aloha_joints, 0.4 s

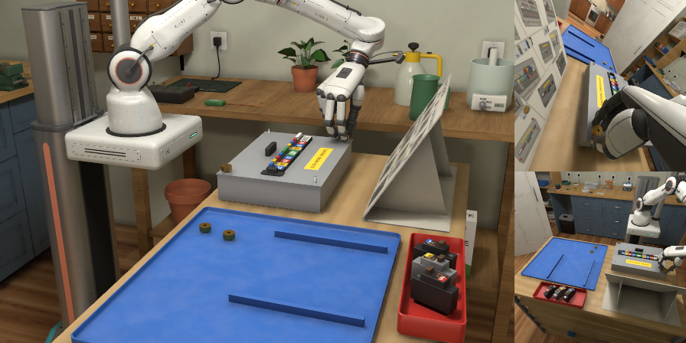R joints -26 47 69 -61 115 107, 630 168 96, 0 -1 -100, -39 -92 1, 17, tips 19 46 177, 34 84 177, 8 83 177, -14 60 80, -31 59 73. Torso joints 578. Base. Camera 950 -1407 599, -32 87 -36, 94 34 -2
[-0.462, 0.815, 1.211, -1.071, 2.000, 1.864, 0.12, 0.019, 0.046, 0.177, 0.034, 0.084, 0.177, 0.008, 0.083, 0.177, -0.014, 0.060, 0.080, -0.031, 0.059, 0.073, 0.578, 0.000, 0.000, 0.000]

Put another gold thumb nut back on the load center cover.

[-0.349, 1.000, 0.880, -1.027, 2.450, 2.072, 0.01, 0.021, 0.051, 0.175, 0.033, 0.082, 0.176, 0.008, 0.083, 0.176, -0.014, 0.060, 0.080, -0.031, 0.060, 0.072, 0.578, 0.000, 0.000, 0.000]
